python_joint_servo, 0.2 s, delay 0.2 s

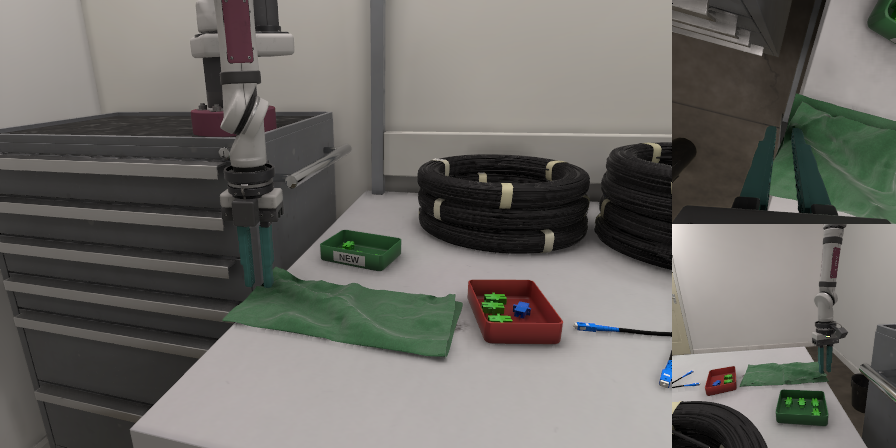R joints 14 75 99 -2 9 21, 340 -85 781, -3 1 -100, 60 80 -1, 18. Camera 978 -285 1085, -84 44 -32, 47 88 -3
arm.servo_j([0.245, 1.306, 1.731, -0.043, 0.151, 0.362])
arm.gripper.move(0.018)

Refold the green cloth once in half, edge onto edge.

arm.servo_j([0.185, 1.149, 1.868, -0.019, 0.150, 0.400])
